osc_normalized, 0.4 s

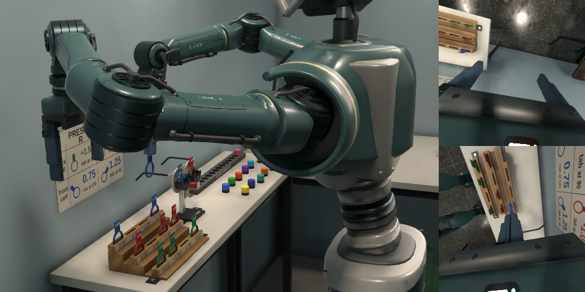R 467 -54 218, 1 12 -99, 100 0 1, 1. L 411 297 293, 0 0 -100, 0 100 0, 110. Base. Camera -221 1181 614, 37 -89 -27, -92 -38 -2

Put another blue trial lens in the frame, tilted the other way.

[-0.050, -0.525, 0.007, 0.394, 0.002, 0.002, 1.00, 0.000, 0.000, 0.000, 0.000, 0.000, 0.000, -1.00, 0.000, 0.000, 0.000]
